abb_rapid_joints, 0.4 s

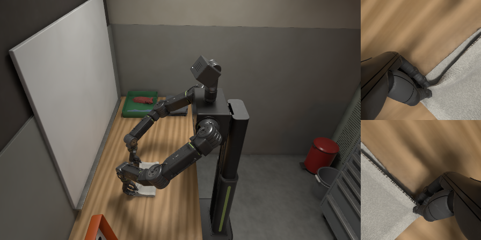R joints 56 17 -89 60 68 -71 42, 475 -86 31, -66 -6 -75, 74 7 -67, 0, tips 12 36 103, 19 44 106, 5 45 107, -11 40 102, -24 42 92. L joints 56 25 -88 64 69 -70 39, 476 144 30, -66 4 -75, -75 4 67, 0, tips 14 -28 104, 18 -40 105, 3 -40 106, -11 -40 102, -23 -42 92. Torso joints 860. Base. Camera 240 1085 1254, -2 -81 -59, -100 1 2
T_ROB_R: MoveAbsJ [56.3,17.2,-88.6,60.4,68.5,-70.5,41.6], vmax, fine, tool0;
T_ROB_R: g_MoveTo 0.0;
T_ROB_R: Set_thumb [12.1,36.4,103.5];
T_ROB_R: Set_index [18.9,44.1,106.0];
T_ROB_R: Set_middle [4.6,45.2,107.0];
T_ROB_R: Set_ring [-10.9,40.4,102.4];
T_ROB_R: Set_little [-23.7,41.7,91.9];
T_ROB_L: MoveAbsJ [55.7,25.2,-87.6,64.4,69.1,-69.7,39.2], vmax, fine, tool0;
T_ROB_L: g_MoveTo 0.0;
T_ROB_L: Set_thumb [13.6,-27.9,104.5];
T_ROB_L: Set_index [18.0,-40.5,104.8];
T_ROB_L: Set_middle [2.7,-40.2,105.5];
T_ROB_L: Set_ring [-11.1,-40.4,102.5];
T_ROB_L: Set_little [-23.5,-42.0,91.9];
Set_torso [859.6];
Set_base [0.0,0.0,0.0];

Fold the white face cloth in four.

T_ROB_R: g_MoveTo 24.4;
T_ROB_R: Set_thumb [13.3,20.5,103.9];
T_ROB_R: Set_index [17.6,58.2,105.0];
T_ROB_R: Set_middle [2.7,57.2,104.5];
T_ROB_R: Set_ring [-10.9,55.6,102.3];
T_ROB_R: Set_little [-23.4,56.7,91.6];
T_ROB_L: g_MoveTo 22.1;
T_ROB_L: Set_thumb [12.7,-22.0,105.1];
T_ROB_L: Set_index [17.3,-57.9,105.2];
T_ROB_L: Set_middle [3.9,-56.5,105.4];
T_ROB_L: Set_ring [-10.7,-56.4,101.7];
T_ROB_L: Set_little [-23.2,-57.2,91.8];
